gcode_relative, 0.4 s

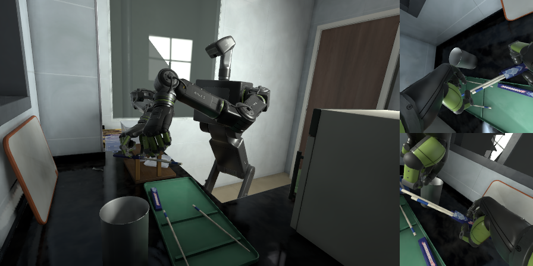R 632 18 961, 31 30 -90, 95 -3 31, 8, tips 17 31 107, 18 63 108, 6 45 62, -11 42 56, -22 41 51. L 627 148 1011, -25 19 -95, -95 -22 21, 7, tips 18 -31 106, 18 -63 108, 6 -43 74, -10 -40 66, -21 -39 59. Base. Camera 1029 553 1214, -80 -55 -23, -58 81 7

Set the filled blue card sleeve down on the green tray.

T1 G91 G1 X0.0 Y0.2 Z0.0 A0.0 B0.0 C0.0 S0.0
T2 G91 G1 X0.9 Y54.6 Z22.3 A0.0 B0.0 C0.0 S7.1
